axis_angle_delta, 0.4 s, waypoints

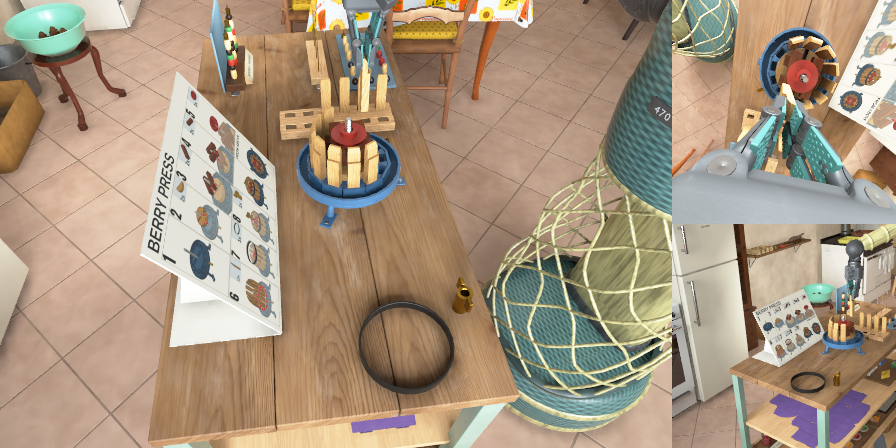R 626 -286 296, 1 -1 -100, 98 -22 1, 8. Base. Camera 908 414 726, -19 -61 -77, -95 32 -1

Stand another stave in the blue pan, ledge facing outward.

position: -2.2 7.0 -1.6; rotation: 0.02 0.01 -1.00 28.8; gripper: 0.0
base: 0.0 0.0 0.0
